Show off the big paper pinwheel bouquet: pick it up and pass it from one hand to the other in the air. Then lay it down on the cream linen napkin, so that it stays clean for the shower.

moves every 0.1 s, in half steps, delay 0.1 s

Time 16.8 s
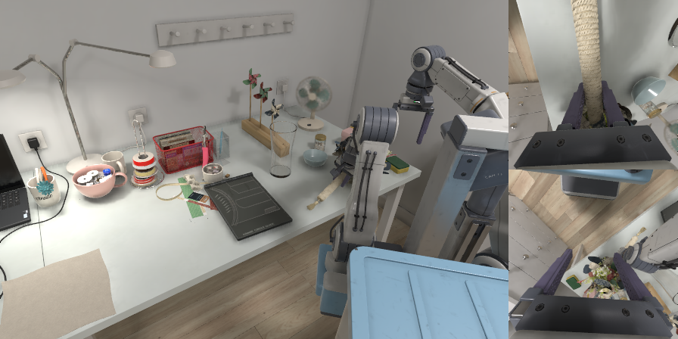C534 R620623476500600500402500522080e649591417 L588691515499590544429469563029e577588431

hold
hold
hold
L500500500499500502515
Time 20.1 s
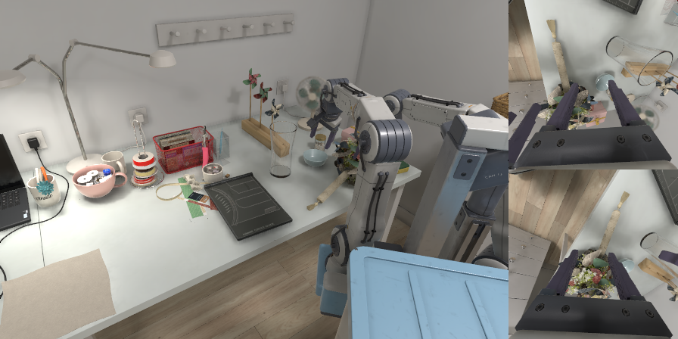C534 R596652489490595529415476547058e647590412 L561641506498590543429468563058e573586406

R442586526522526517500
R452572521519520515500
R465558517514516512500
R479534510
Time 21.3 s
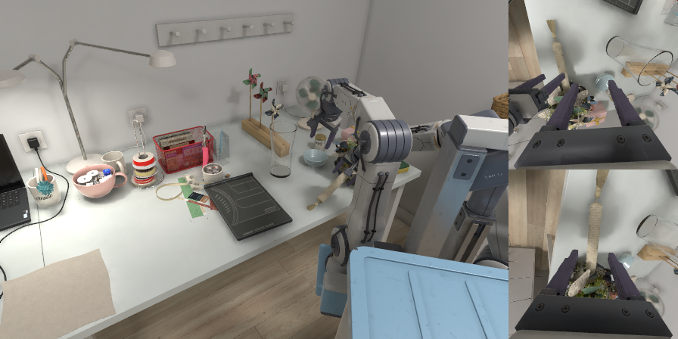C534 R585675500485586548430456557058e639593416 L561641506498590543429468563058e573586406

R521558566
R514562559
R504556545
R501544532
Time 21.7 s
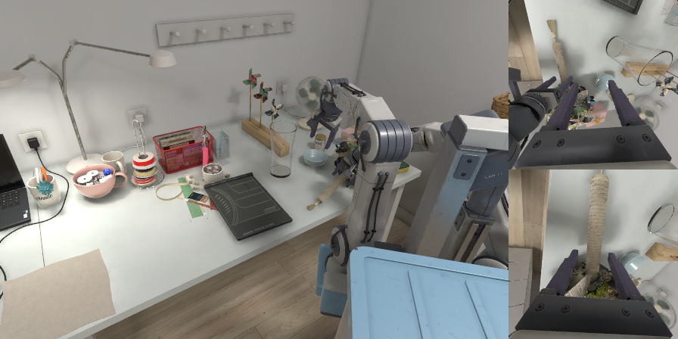C534 R588686511485587547430457557058e637598426 L561641506498590543429468563058e573586406

R498526518
hold
hold
R500500500500500500460
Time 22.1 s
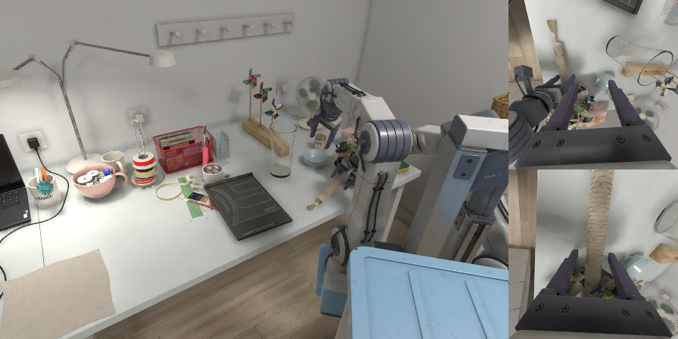C534 R588690514485587547430457557058e635602430 L561641506498590543429468563058e573586406

R500500500500500500460
R500500500500500500460
R501500498500500500471
hold
hold
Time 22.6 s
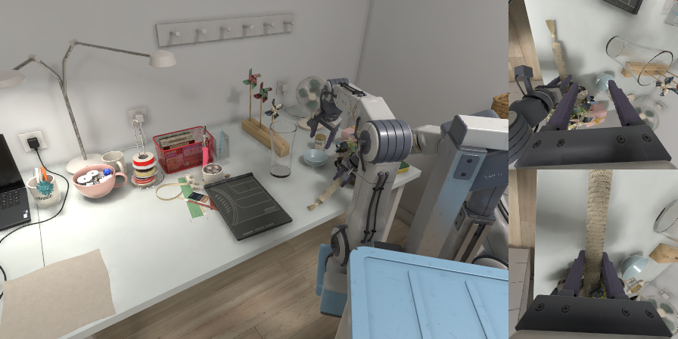C534 R588690514485587547430457557029e635602430 L561641507498590543429468563058e573586406

hold
R500478500
R500454500
R501422498502498501500
R502406494503494502500 L501496498
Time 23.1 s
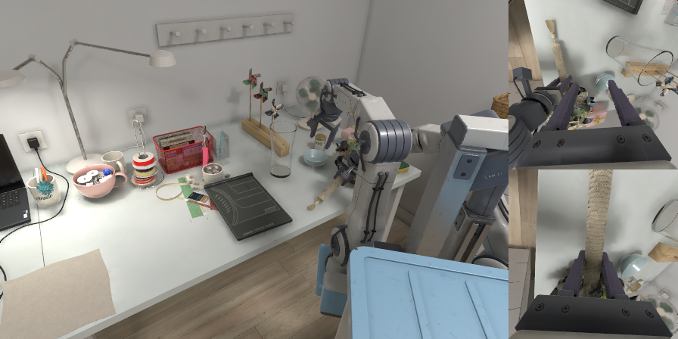C534 R588687514485587547430457557029e635601429 L561641507498590543429468563058e573586406

R503404485506484509500 L507480500502498501500
R503412478511476517500 L514458500506496502500
R504426472512470522500 L524434499511494502500
R503436471513468523500 L532416499515492503500
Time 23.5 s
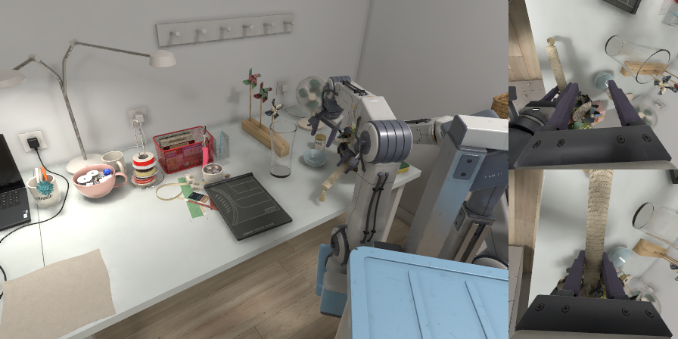C534 R588671512476584548429451550029e642595422 L562637507497590544429467562058e573586406

R498440470513466523500 L536404500517490504500
R495440471513466523500 L537396498517490504500
R494438472515468524500 L537394498519488503500
R490434475516468523500 L538394496521488502500
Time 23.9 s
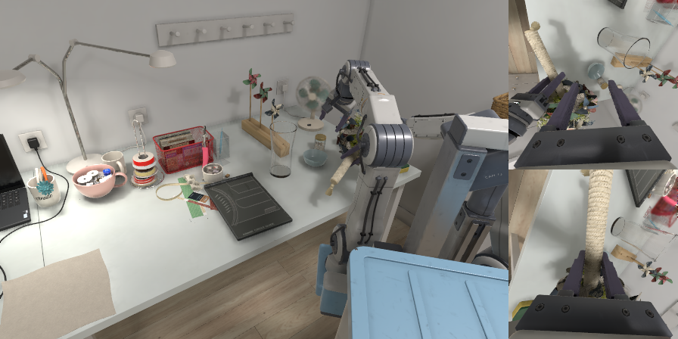C534 R588660506454575547429437531029e650590414 L568621506493585552426460555058e572586402

R488432478518466524500 L541394496523486501500
R487430480518466524500 L541394496523486501500
R488428482518466524500 L543394493526484498500
R489424483519466522500 L544396491528482497500
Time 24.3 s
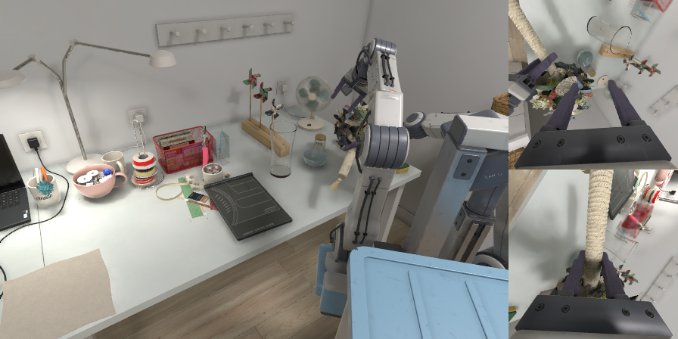C534 R586646502432560541436423507029e655588409 L576599506486575564422451540058e570586403

R492426487520466520500 L547402488530482494500
R494426491520466520500 L548414486532480492500
R496428495520466520500 L547432483531480489500
R501428498520468520500 L548450479529480488500
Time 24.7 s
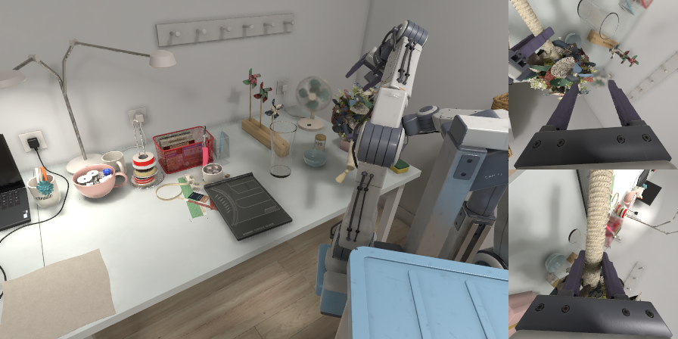C534 R584634499418548532446417487029e657588410 L584583503481565574417449523058e569586404

R505428503520468520500 L548470474529480485500
R512430508520468520500 L550490471528480483500
R518432512520466520500 L553514468528480480500
R524434518523466520500 L553534463526480479500
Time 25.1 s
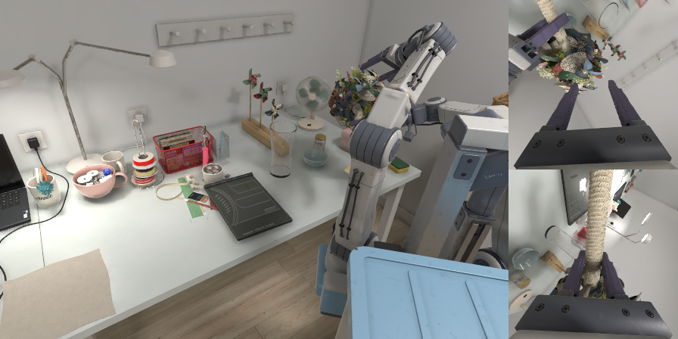C534 R586620500407532517464414465029e658591419 L594577498475551583411455501058e565586404

R531438523523466520500 L555556457524480478500
R536442529522468517500 L554570454520482477500
R541448529521470516500 L549578455517484478500
R539454528519474515500 L542578458513486480500
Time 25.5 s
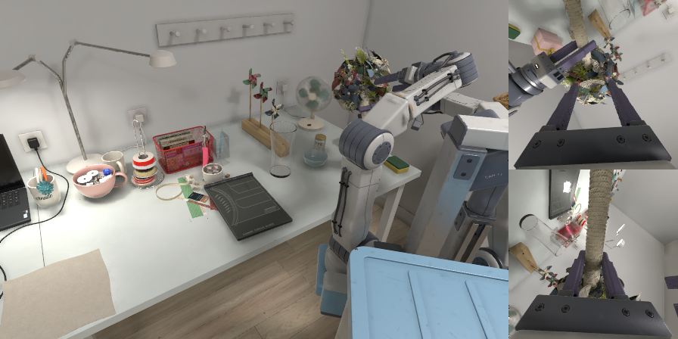C534 R590610504402521501481416449029e659596430 L603585492471542586407466485058e562587404

R534464525516480513500 L536568464510488485500
R526472519511484509500 L529554471508490488500
R517484511 L517532482
R507492504503496502500 L507516493501498496500
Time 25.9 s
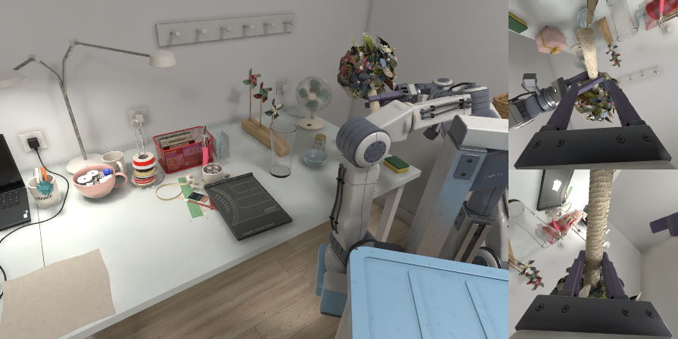C534 R597603508402514489495421439029e661604443 L610598485469538587406478476058e561586407

L501504498
hold
hold
L492506519
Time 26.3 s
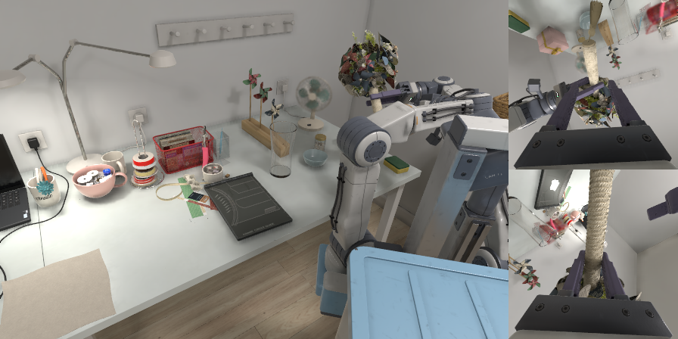C534 R598602509402513487497421438029e662606445 L611600484469539587405479475058e561586407

L485512541
R500500500502500501500 L478520562499498497500
L475526574
L474530579499498497500
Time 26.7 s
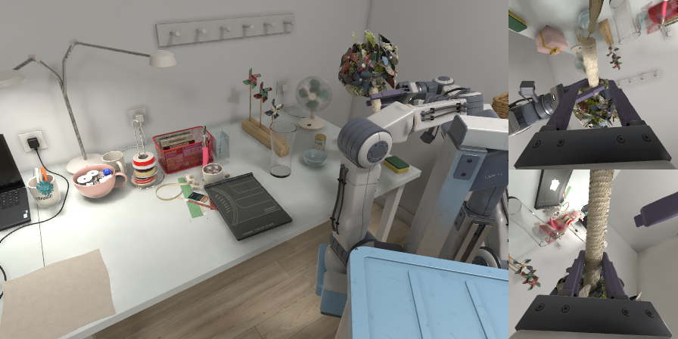C534 R598602509402513487497421438029e662606445 L608602490468539586405480475058e562586406

L475530574
L478526562
L482520546
L491510525
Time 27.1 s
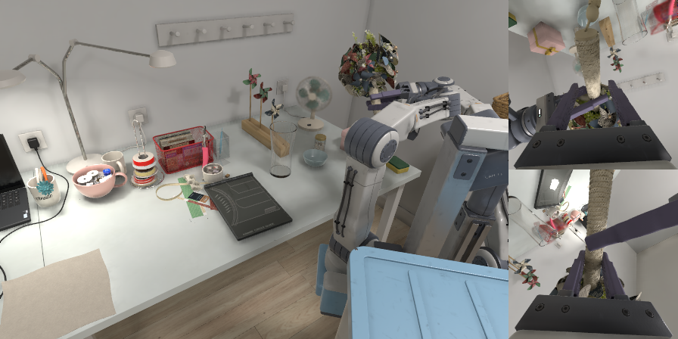C534 R598602509402513487497421438029e662606444 L604607504468540586405481474058e565586405

L498504511
hold
L500500500500500500460
L498500499500500500460
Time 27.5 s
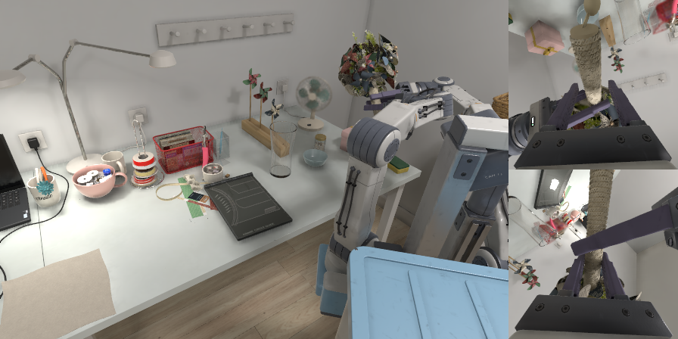C534 R598602509402513487497421438029e662606444 L603608507468540586405481474058e566586406

L498500499500500500460
hold
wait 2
R500500500500500500521
hold
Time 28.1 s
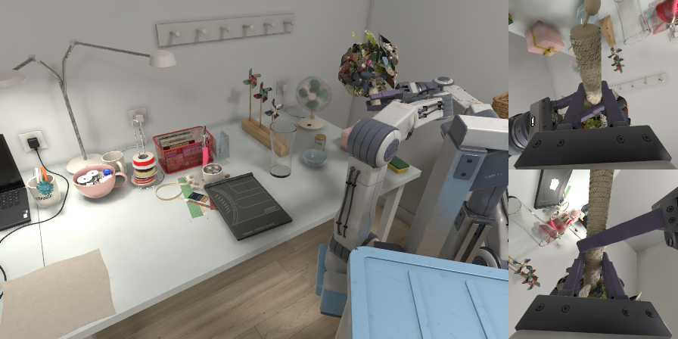C534 R598602509402513487497421438029e662606444 L603608507468540586405481474029e566586405

L500498500
hold
R514498500
R540494505
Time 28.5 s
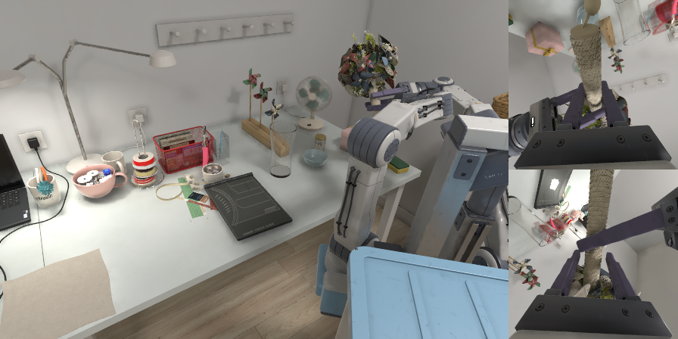C534 R598602509402513487497421438050e662606444 L602609507468540586405481474029e566586405

R564490508
R577490510
R574490508
R562492507
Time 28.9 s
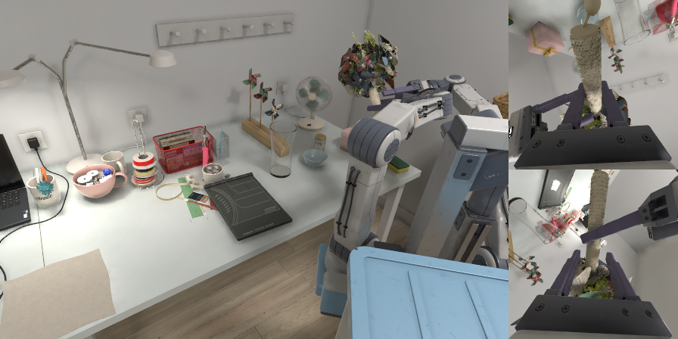C534 R611600510402513488497421438050e667608447 L603609507468540586405481474029e566586405

R542494506
hold
R507500500
hold
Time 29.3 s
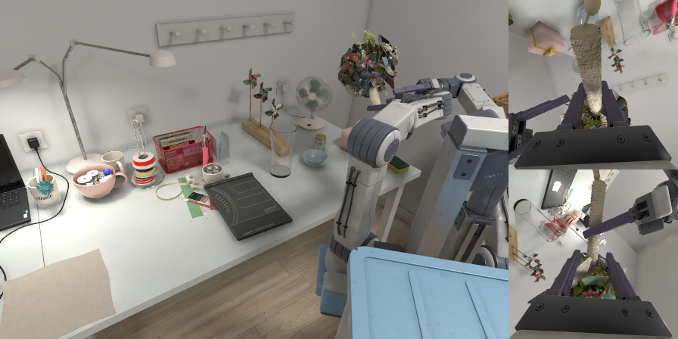C534 R616600511402513488497421438050e670611449 L603609507468540586405481474029e566586405

hold
hold
L479506503502492497500
L455516506503486495500
L426526511505478492500
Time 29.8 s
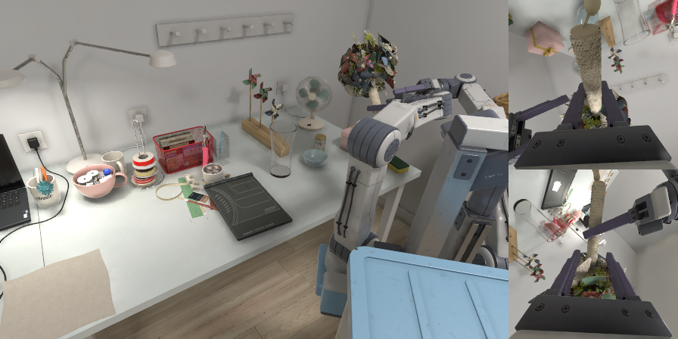C534 R616600511402513487497421438050e670610449 L602609507467540586406481473029e566586405

L407532513505472492500
L391538512505466489500
L382540508508464488500
L374542503509462487500
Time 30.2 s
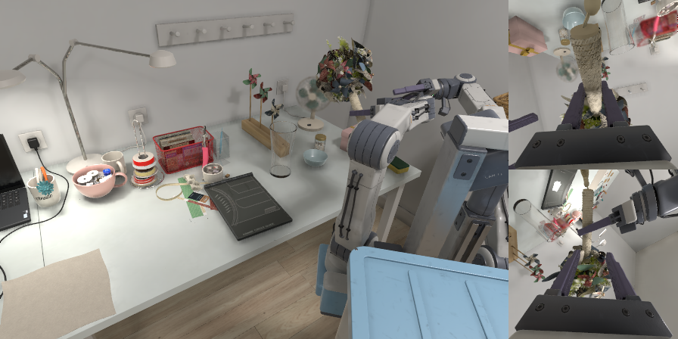C534 R616600511402513487497421438050e670610449 L586615509456541580411488457029e566586403

L372542497510462488500
L372540490509460489500
L372538483511460491500
L374538477511460491500
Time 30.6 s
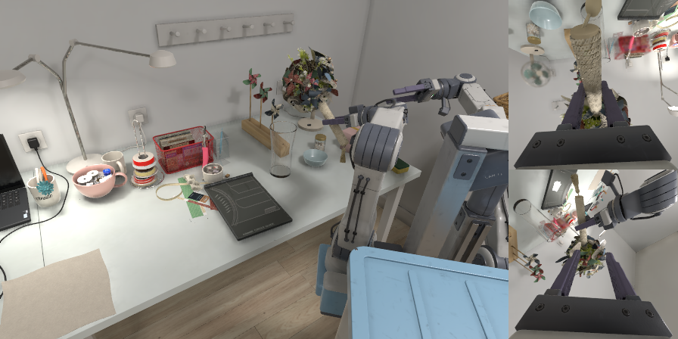C534 R616600511402513487497421438050e670610449 L563623509441541570423497436029e567586401

L376538471511460491500
L376538466513460492500
L377538462514460493500
L378538460514460493500
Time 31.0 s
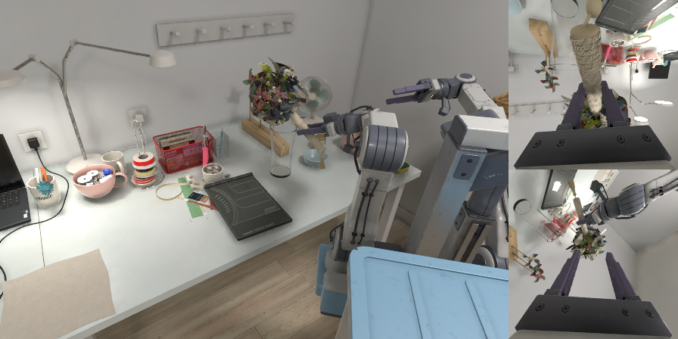C534 R616600511402513487497421438050e670610449 L537631504427541554444509417029e570586400

L380536457514458493500
L379536454515458495500
L380536452515458495500
L380536452514460497500
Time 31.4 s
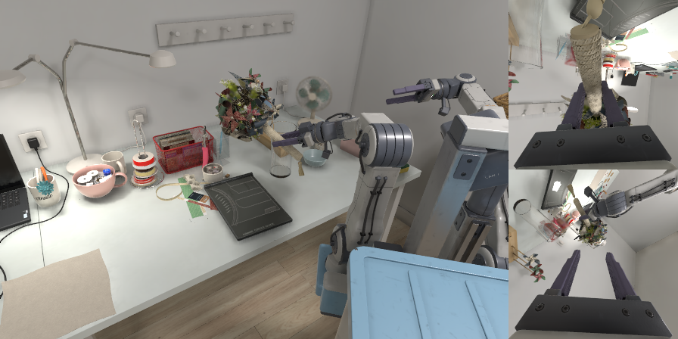C534 R616600511402513487497421438050e670610449 L518637497418541539465518408029e572586403

L380534452516460498500
L382534451514460500500
L383534452514460500500
L382534454513462502500
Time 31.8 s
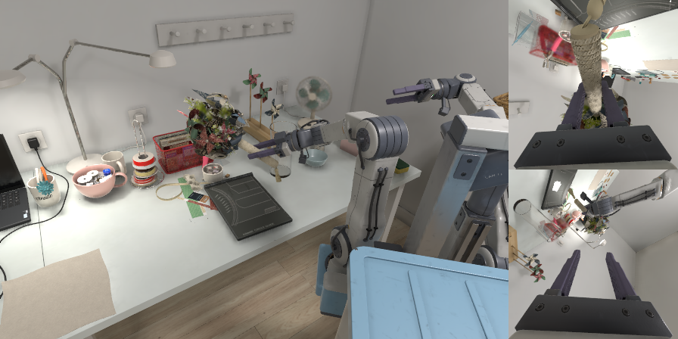C534 R616600511402513488497421438050e670610449 L496644488411541521490527404029e572586412

L382534454515464503500
L380532452514466504500
L382532454512466503500
L382530454511468505500
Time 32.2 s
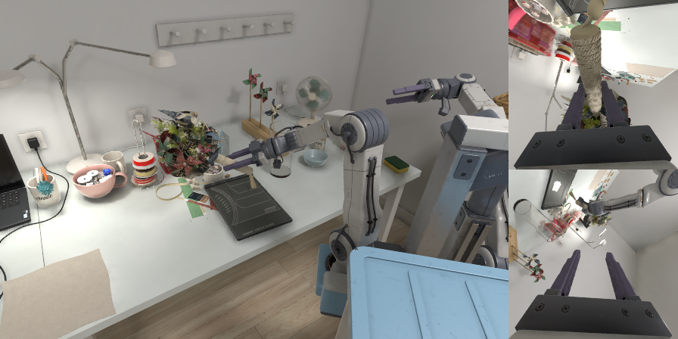C534 R616600511402513488497421438050e670610449 L471651479408540501515537408029e562588426

L382530454511468505500
L383528452511470505500
L383528452508472505500
L384526450508474505500
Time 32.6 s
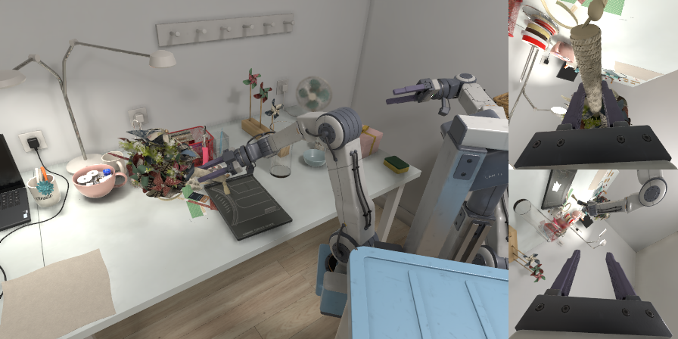C534 R616600511402513488497421438050e670610449 L453656471409539488530543415029e552591433

L383528449508474505500
L384526447508476505500
L385526446507476507500
L388524445506478506500
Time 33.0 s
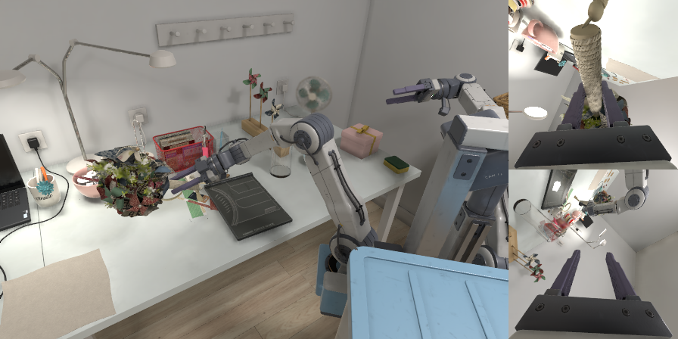C534 R616600511402513488497421438050e670610449 L431661461411539475543549424029e537599438

L388526441506478506500
L389524439506480506500
L390524437504480508500
L391522436503482507500
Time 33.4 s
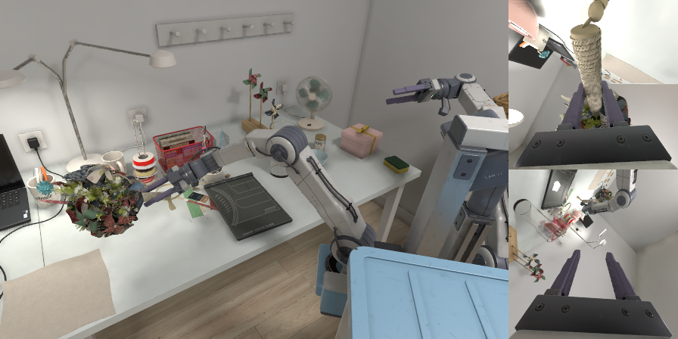C534 R616600511402513488497421438050e670610449 L411666450415538464552553433029e522610440

L391524436503482507500
L396522439503482507500
L405520445503484507500
L422516456502486504500
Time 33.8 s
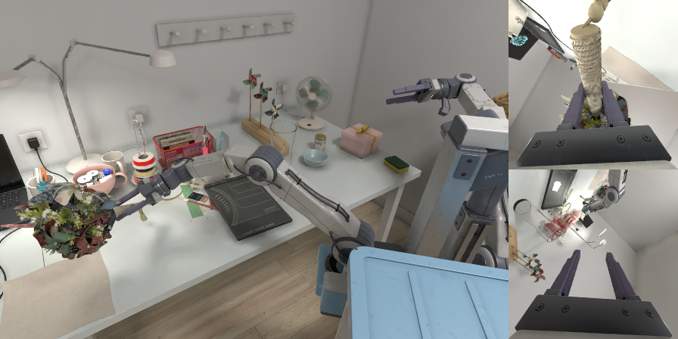C534 R616600511402513488497421438050e670610449 L391671439419537455558557442029e507626439

L439512465502490504500
L463506480
hold
hold
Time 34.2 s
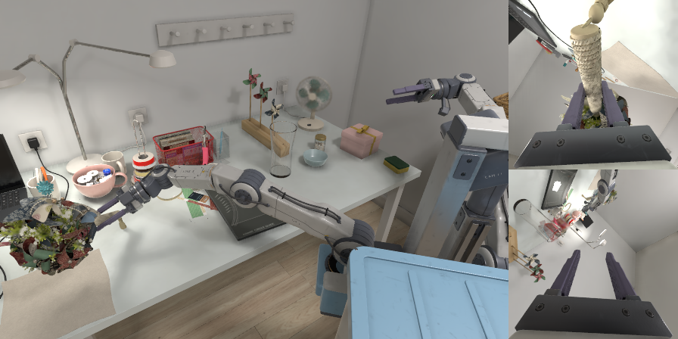C534 R616600511402513488497421438050e670610449 L380674431421536450561560448029e498643438

hold
hold
L495502485
L488504468
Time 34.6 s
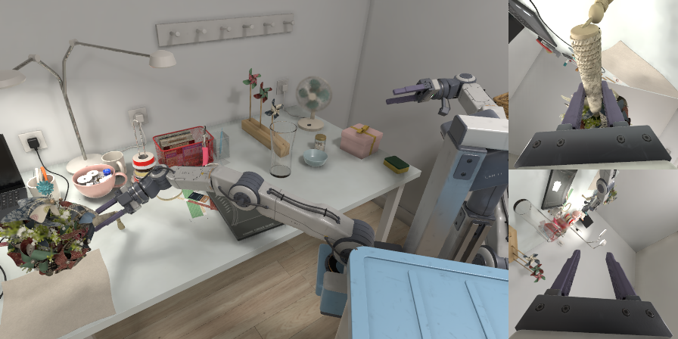C534 R616600511402513487497421438050e670610449 L379674431421536450560560447029e498644438

L482504447497500501500
L479506438496500502500
L476510431
L475514429
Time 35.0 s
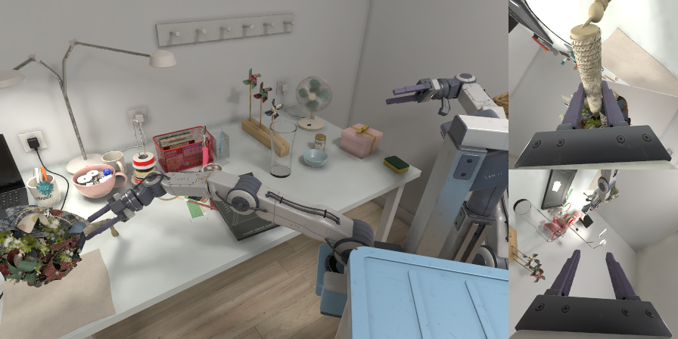C534 R616600511402513487497421438050e670610449 L375675420421535450560560447029e496645432

L478522428
L479528431500500500500
R500498500 L481536437506500499500
L483544446511500498500
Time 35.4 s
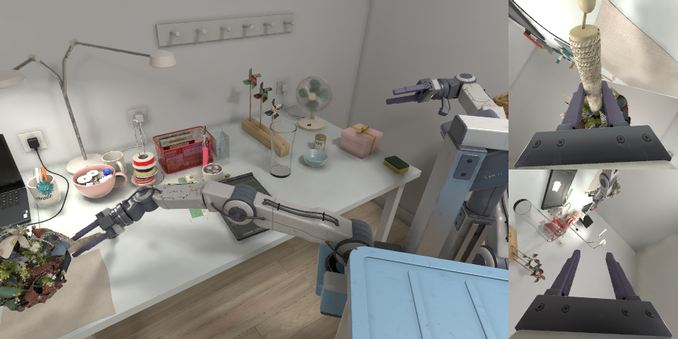C534 R616600511402513487497421438050e670610449 L372679409421536450560560447029e494648427

L488544461514500497500
L492540476515500495500
L494530487512500496500
L497522493509500497500
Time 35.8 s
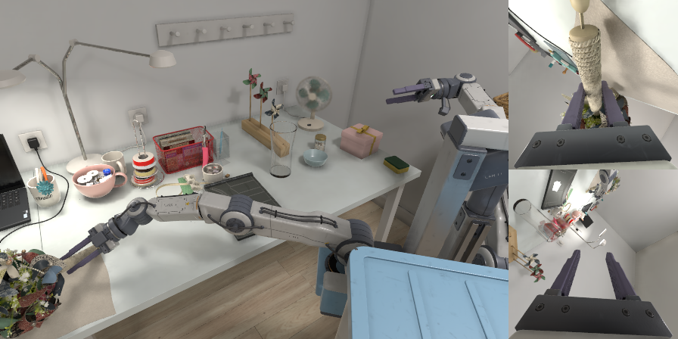C534 R616599511402513487497421438050e670611449 L370687402422542454562563453029e492653422

L498512496
hold
L500502500
hold
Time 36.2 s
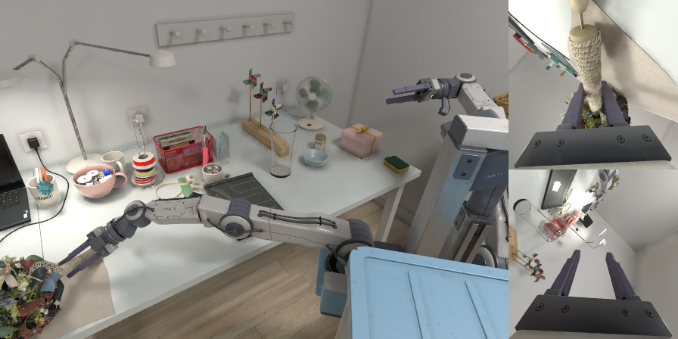C534 R616599511402513487497421438050e670610449 L369690401423545455563564455029e491656421

hold
hold
L500500500500500500511
hold
hold
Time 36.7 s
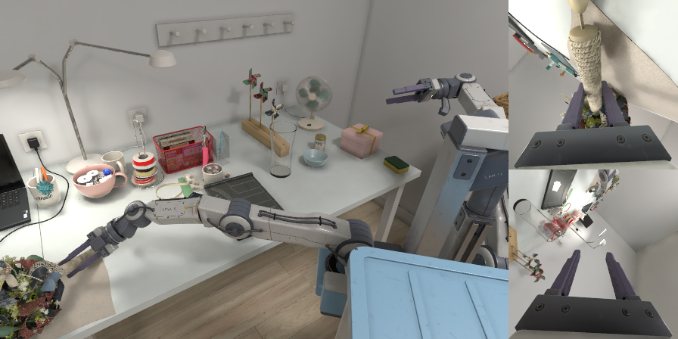C534 R616599511402513487497421438050e670610449 L369690401422544455563564455030e491656421

hold
L503498502
L514492507
L530482517
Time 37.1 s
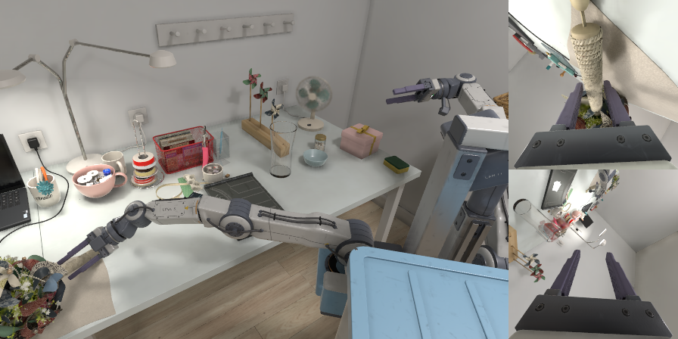C534 R616599511402513487497421438050e670610449 L369690402423544455563564455040e492653421

L546468525
L556456532500500500530
L561438535
L562426533
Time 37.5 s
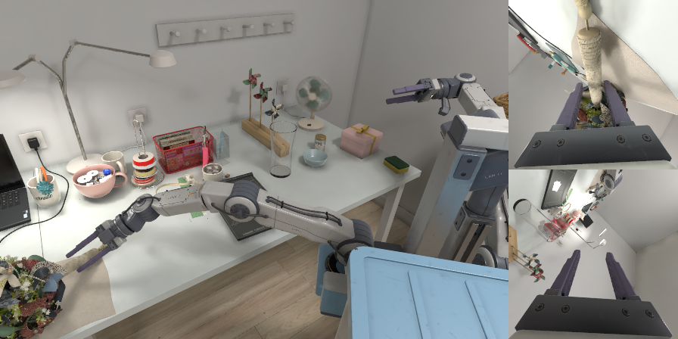C534 R616599511402513487497421438050e670610449 L376685406422544455562564455047e496639423

L554422531
L546426525
L534436518
L526448515
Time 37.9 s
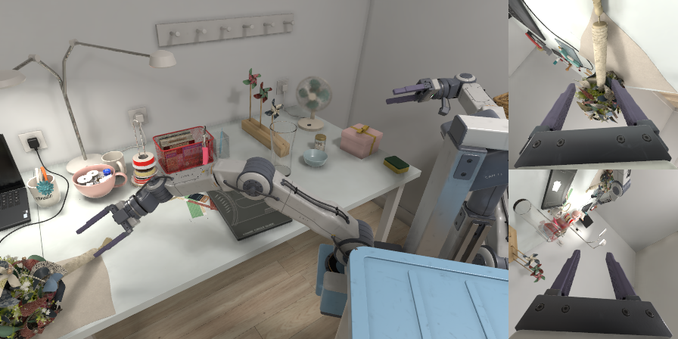C534 R616599511402513487497421438050e670610449 L387670412422544455562564455070e506621425

L516470508
hold
hold
hold
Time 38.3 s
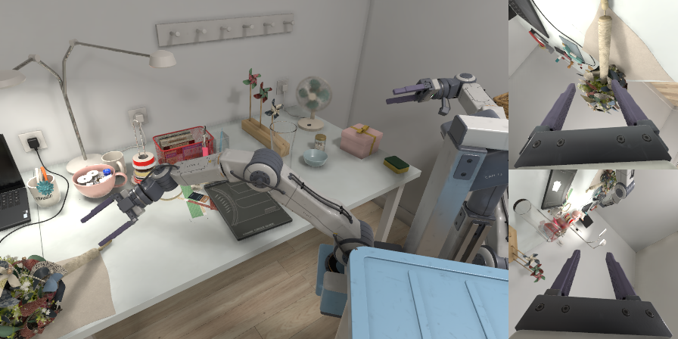C534 R616599511402513487497421438050e670610449 L390664413422544455562564455070e508618425

hold
hold
hold
hold
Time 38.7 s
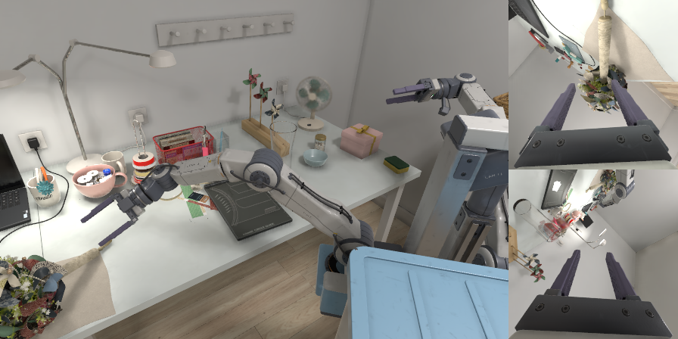C534 R616599511402513487497421438050e670610449 L390664413422544455563564455070e508618425

hold
hold
hold
hold
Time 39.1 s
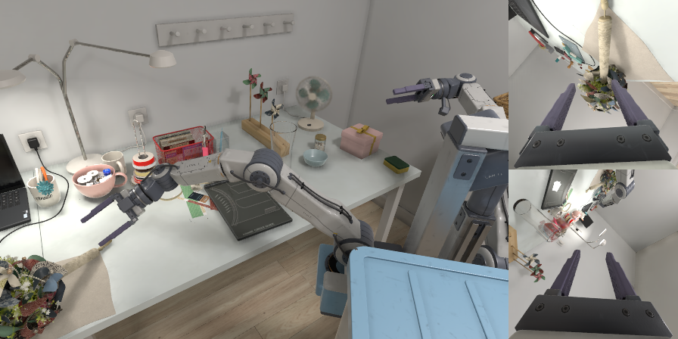C534 R616599511402513487497421438050e670610449 L390664413422544455563564455070e508618425

done
